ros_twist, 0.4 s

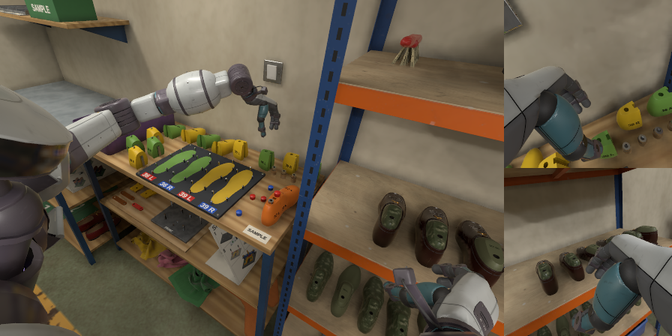R 689 -281 1082, 39 58 -72, 90 -38 19, 79, tips 21 8 153, 30 108 155, 6 108 154. L 872 438 1044, 7 -19 -98, -93 -37 0, 66, tips 21 -16 153, 29 -103 155, 6 -100 155. Base. Camera 268 -335 1514, 47 68 -57, 84 -54 4

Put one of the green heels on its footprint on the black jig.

right_twist: {linear: {x: 0.000, y: 0.000, z: 0.000}, angular: {x: 0.00, y: 0.00, z: 0.00}}
right_gripper: {position: 0.080}
right_thumb: {thumb_x: 0.000, thumb_y: 0.000, thumb_z: 0.000}
right_index: {index_x: 0.000, index_y: 0.000, index_z: 0.000}
right_middle: {middle_x: 0.000, middle_y: 0.000, middle_z: 0.000}
left_twist: {linear: {x: 0.002, y: 0.000, z: -0.151}, angular: {x: 0.00, y: 0.00, z: 0.00}}
left_gripper: {position: 0.065}
left_thumb: {thumb_x: 0.000, thumb_y: 0.002, thumb_z: 0.000}
left_index: {index_x: 0.002, index_y: 0.005, index_z: 0.000}
left_middle: {middle_x: 0.000, middle_y: -0.002, middle_z: -0.001}
cmd_vel: {linear: {x: 0.000, y: 0.000}, angular: {z: 0.000}}
